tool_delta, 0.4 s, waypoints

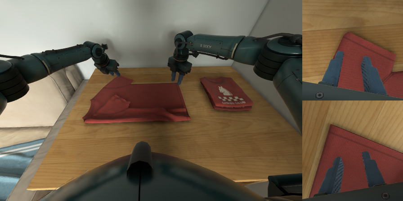R 138 376 501, 2 100 3, 61 1 -79, 33. L -216 386 581, 16 88 45, 96 -3 -28, 31. Base. Head -4 47. Camera 439, 0 73 68, 100 0 0

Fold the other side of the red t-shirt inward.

R525483517498499546497 L519498517492511515500 B500500500
